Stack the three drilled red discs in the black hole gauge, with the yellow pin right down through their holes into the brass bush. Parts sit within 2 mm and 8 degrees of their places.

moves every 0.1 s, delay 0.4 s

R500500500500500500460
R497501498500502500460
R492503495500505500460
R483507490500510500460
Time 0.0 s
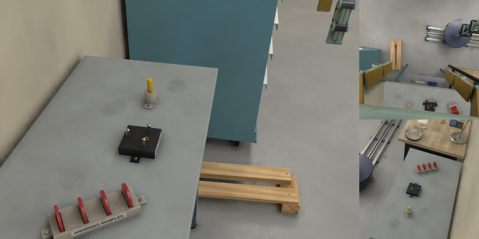C538 R591591470500600500483500401176e627436383

R475511484500515500460
R467515478500520500460
R460517474500524500460
R457517473500526500460
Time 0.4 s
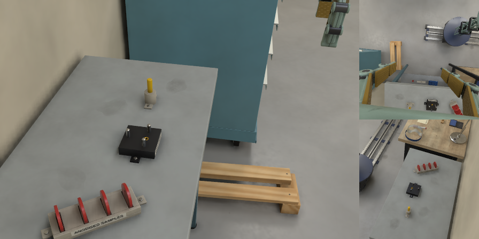C538 R589592469500600500477500403147e626436382

R457518472500527501468
R457518472500527501500
R457518473500526501500
R457518473499526502500
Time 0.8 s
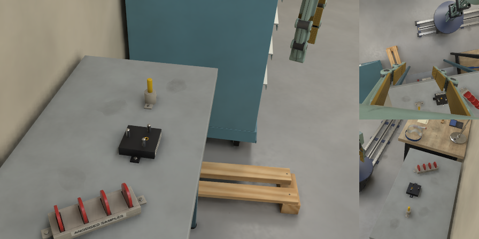C538 R573598459501600500447501415089e618437380

R458518472499526502500
R458518473500526502500
R456519473500527501500
R457518472500527502500
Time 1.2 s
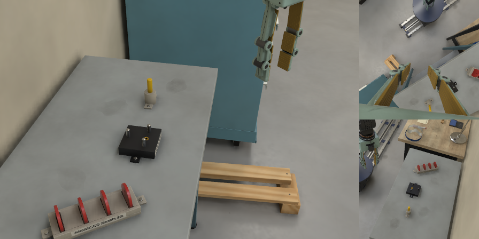C538 R555606447502600501418502443065e605440377

R457519472499526502500
R458518473499526502500
R457518473500527502500
R457518472500527502500
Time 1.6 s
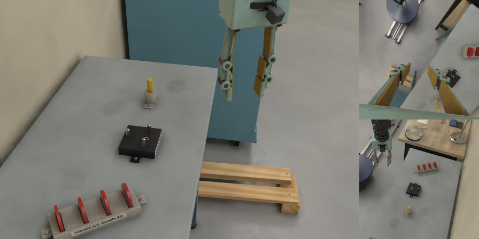C538 R536614436502600501402502481065e592445374

R456517472500526502500
R456518473500526502500
R457519473500526502500
R458519473499526502500
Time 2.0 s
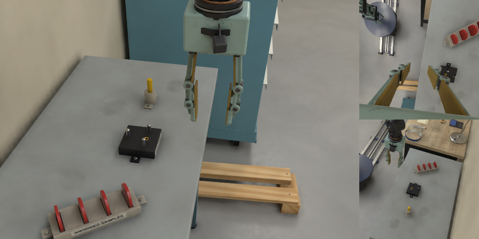C538 R517622424502600500402501521065e579451371

R457518473500527502500
R458518474500526502500
R459518474500524502500
R465520479500520502500
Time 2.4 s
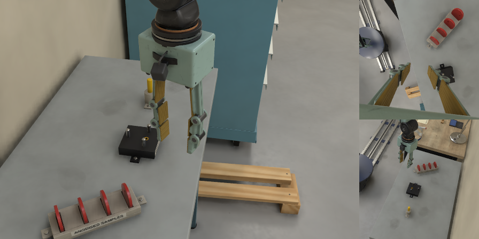C538 R498630412502600500418501558065e565459365

R475522484500516502500
R485520491500510503500
R493519497500504502500
R498514499499501502500
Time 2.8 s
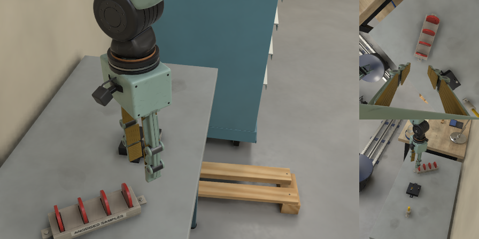C538 R480638400502600500446501584065e552468360

R499510500
R500505501
hold
hold
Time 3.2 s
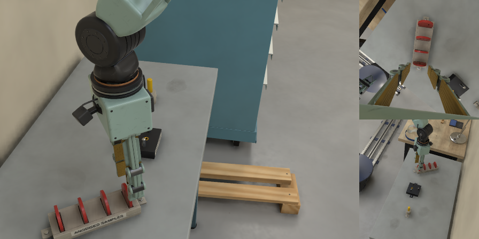C538 R475647397502600500457500590065e545476358

hold
hold
hold
R500502500
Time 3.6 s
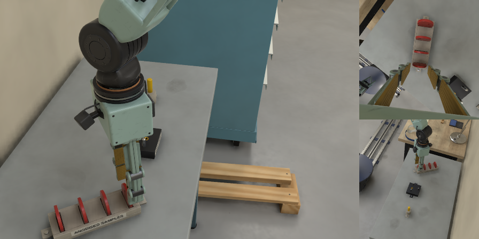C538 R474649397500600500457500590065e544477359

R500505500
R501509500
R501510501
R501509501
R500507500
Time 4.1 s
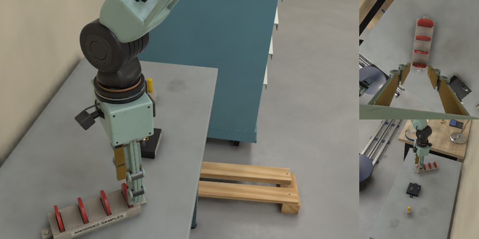C538 R475650397500600500457500590065e544477359

hold
R500501500501500500500
R501500500501500500487
hold
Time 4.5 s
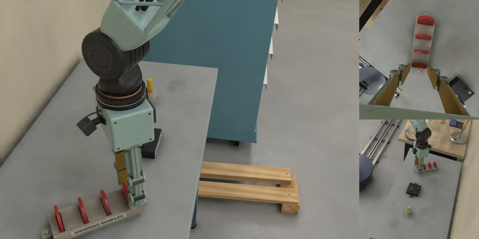C538 R475653397500600500457500590065e543479360

hold
hold
hold
hold
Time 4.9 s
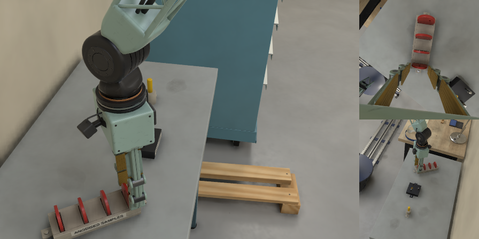C538 R475654397500600500457500590062e542480360

R500496500500500500494
R500490500
R500482501500499500500
R499477502499497500500
R498477506499491499500
R497481512500484499500
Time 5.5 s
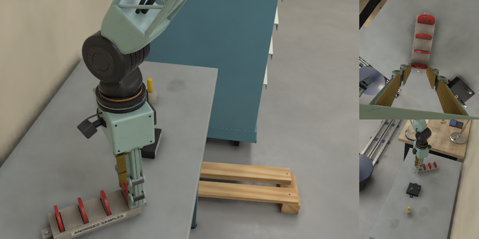C538 R475654397500600500457500590055e543479360

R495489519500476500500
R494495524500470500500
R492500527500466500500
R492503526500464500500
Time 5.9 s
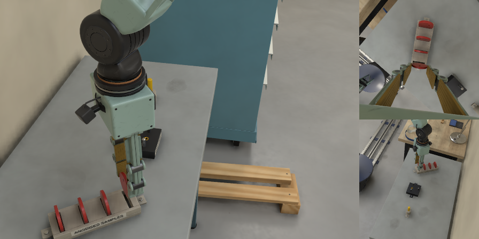C538 R475645398500600500451500587055e546474359

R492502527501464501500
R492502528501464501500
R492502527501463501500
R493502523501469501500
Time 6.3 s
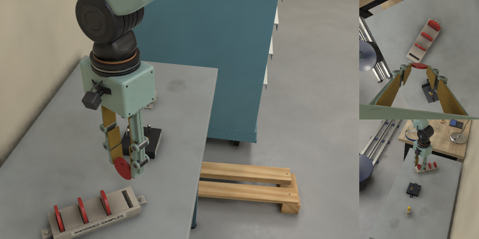C538 R472642408501600499419501559055e546477364

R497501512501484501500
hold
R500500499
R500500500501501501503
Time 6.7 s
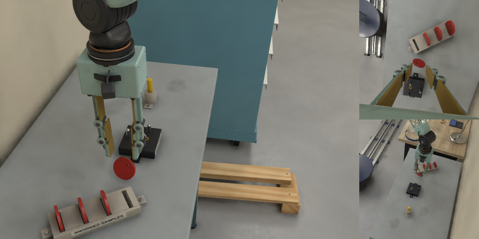C538 R468642420501600499400501507050e545484370

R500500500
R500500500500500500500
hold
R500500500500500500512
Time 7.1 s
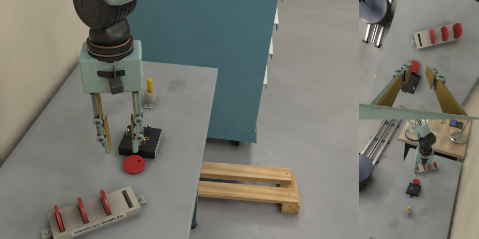C538 R468643423500600500400500492050e545486372

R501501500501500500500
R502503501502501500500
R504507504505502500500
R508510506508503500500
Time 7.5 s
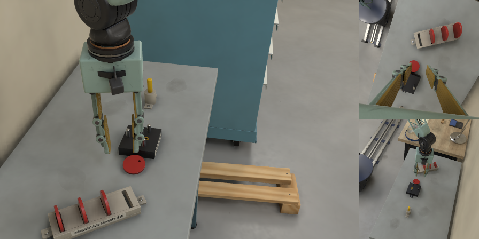C538 R468643423500600500400500492053e546485372

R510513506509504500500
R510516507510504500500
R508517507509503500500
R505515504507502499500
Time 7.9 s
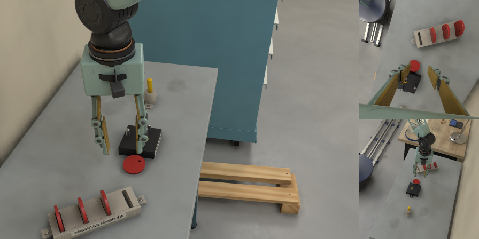C538 R469644424500600503400500494065e545485371

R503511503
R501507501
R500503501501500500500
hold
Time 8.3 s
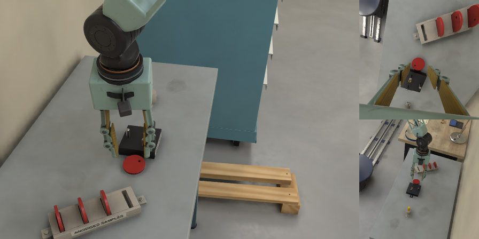C538 R473651426500599516400500499065e544484369

hold
hold
hold
R500502500
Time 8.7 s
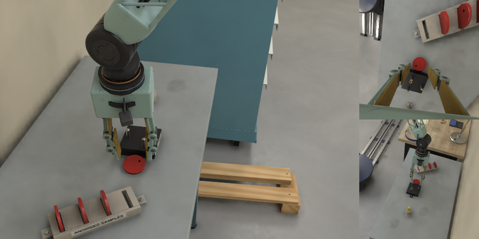C538 R473654427501598519400501500065e543486368

R501503501
R501507502
R501509502
R500511502
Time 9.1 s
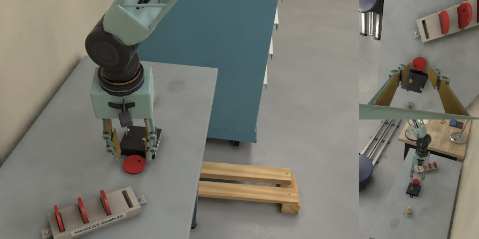C538 R473654427501598519400501500065e543486368

R500511502
R500508501
R500504501
R500501500
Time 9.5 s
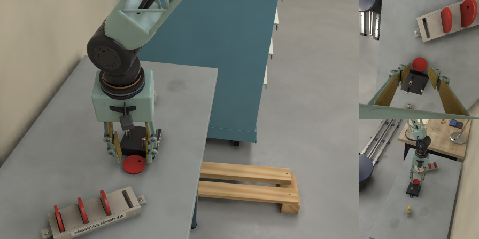C538 R473657428501598519400501500065e542488369

R500501500500500501487
hold
R500499500500500500500
hold
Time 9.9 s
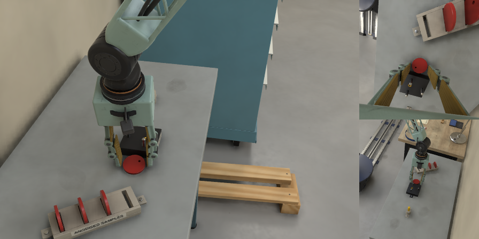C538 R474660429501598519400501500065e541491370

R500500500
hold
R500500500500500500494
hold
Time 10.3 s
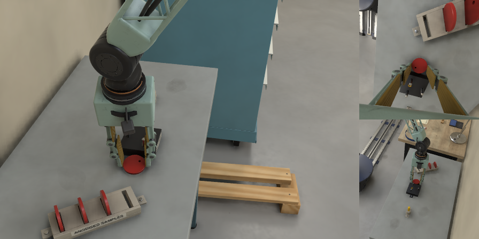C538 R473660428501598519400501500056e541491370

hold
R500495500499500500500
R500489500497500500500
R500478500494500500500
R500471500491501500500
R501467504489504501500
R502469509489509501500
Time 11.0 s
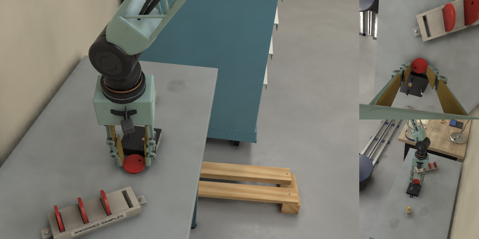C538 R474659428501598518400501500056e541490370

R503477517491516501500
R505487525494524501500
R506496531497530501500
R507501534499532500500
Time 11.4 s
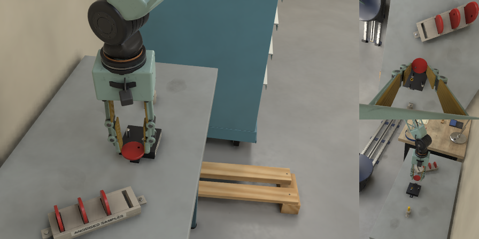C538 R474647429500600507400500504056e546485373

R506505530500529500500
R505509524501524500500
R503510515502515501500
R502511508502508501500
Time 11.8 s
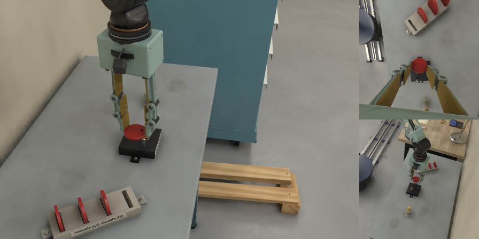C538 R476641440500600499409500541056e551487381

R501510504
R500506501
R500502500
hold
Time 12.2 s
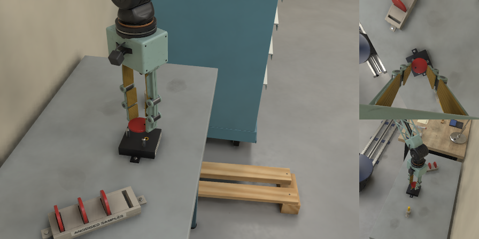C538 R478645449500600499426500567056e552493387

hold
hold
hold
hold
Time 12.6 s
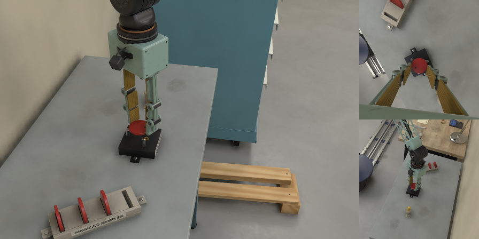C538 R478648450500600500427500568056e552494388

hold
R500502500
R500504500
R500505500
R500505500
R500507500
R500511500
R500512500
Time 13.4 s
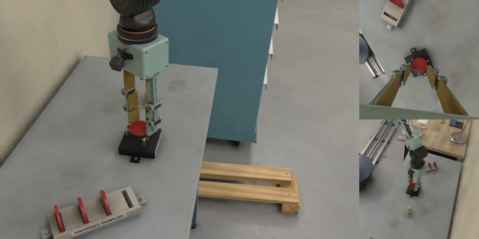C538 R478648450500600500427500568056e552495388

R500512500
R500509500
R500505500
hold
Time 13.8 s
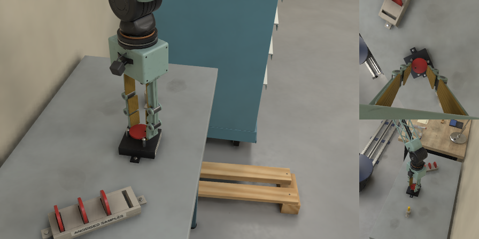C538 R478652450500600500427500568056e551497389

hold
R500500500500500500514
R500500500500500499509
hold
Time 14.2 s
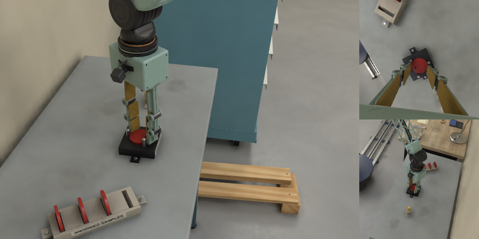C538 R478656450500600500427500568056e550499390

hold
hold
hold
hold
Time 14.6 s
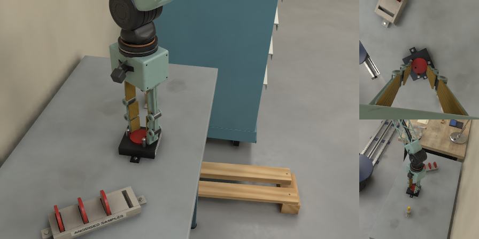C538 R478656450500600500427500568056e550499390

R500500500
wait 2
R500496500
R500489500
R500479500
R500473499500499500500
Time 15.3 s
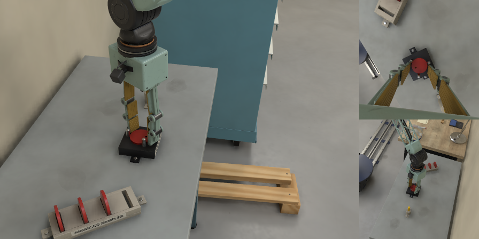C538 R478656450500600500427500568065e550499389

R498472494500494500500
R494474489500489499500
R490482481501481498500
R486491475501474497500
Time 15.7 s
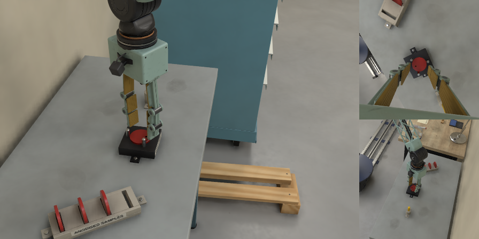C538 R478649450500600500426500568065e551496388

R484497470502469496500
R483500469502467496500
R484500468502467497500
R484500468502467497500
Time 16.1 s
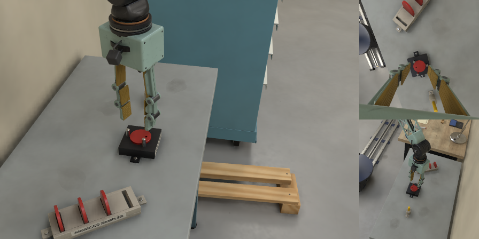C538 R475640444501600502413500550065e551489383

R483500468502466497500
R482501467501466497500
R483500467501466497500
R483500468502467498500
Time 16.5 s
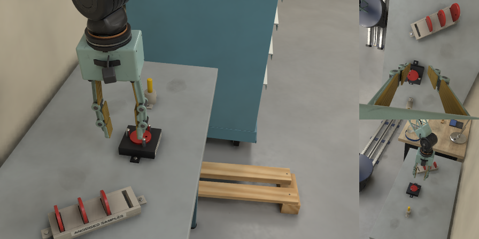C538 R468640430504600506400504502065e546487373

R482500468502467498500
R483500468502467497500
R483501468502466497500
R483501467501466497500
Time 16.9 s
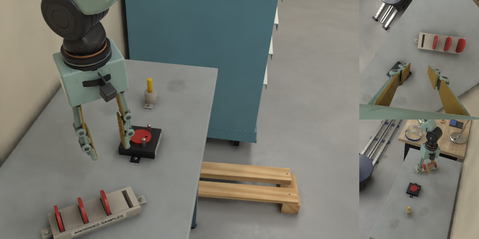C538 R460640416504599511413509452065e540485363

R483500467501466498500
R483501468501467498500
R484500468502466498500
R483500469502467498500
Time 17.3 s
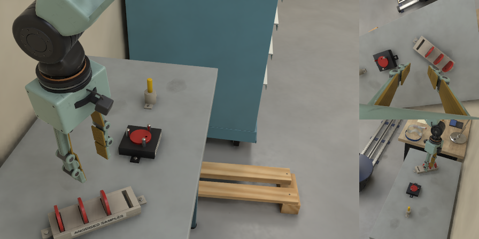C538 R452640402501599516448514416065e536483352

R484501469501468498500
R485503472501471498500
R488508479501477498500
R490512486500484499500
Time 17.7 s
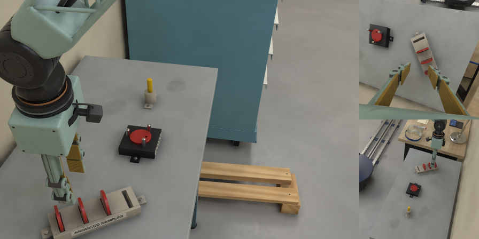C538 R445640388496598518498518402065e533482343

R494515494499491500500
R497515500
R499512502
R499508501
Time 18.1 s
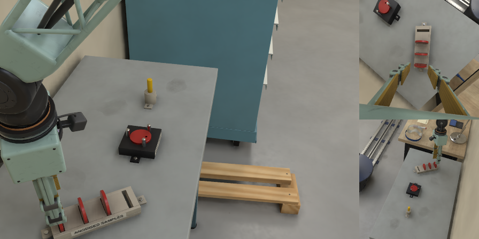C538 R439643377493598519537520409065e531482336

hold
R500501500
hold
hold
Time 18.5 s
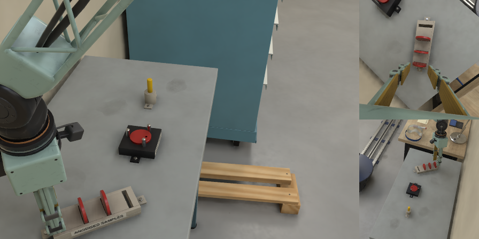C538 R437648377492598517541519411065e528486336

hold
R500502501
R500505501
R499509502
R499511502500499500500
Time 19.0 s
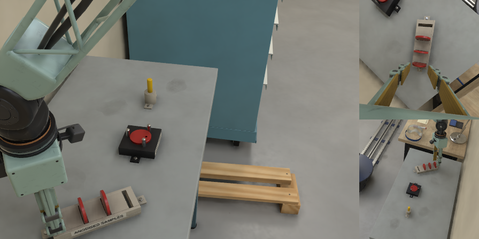C538 R437649377492598517541519411065e528487337

R499511502
R499508501
R499503501
hold
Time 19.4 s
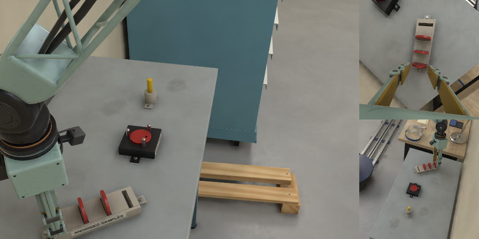C538 R437651378492598517541519411065e527488337

R500499500500500500487
hold
R500500500
hold
